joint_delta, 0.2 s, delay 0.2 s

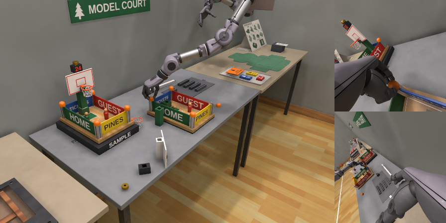R joints 0 50 128 97 -82 44, 352 -209 409, -56 67 -48, 82 38 -42, 96, tips 15 -12 123, 26 105 124, 5 106 125, -16 106 122, -40 102 103. L joints 18 33 49 30 -34 3, 504 626 115, 3 3 -100, -92 -40 -3, 18, tips 15 -29 124, 22 -62 126, 5 -62 125, -12 -43 56, -28 -40 51. Torso joints 663. Base. Camera 20 1845 753, 26 -83 -49, -95 -31 1

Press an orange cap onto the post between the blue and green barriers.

R501506503505503503500t500500500i500500500r500500500 L503504501505496496485t501489497i499506498m500506498r500500500l500501500 T498 B500500500
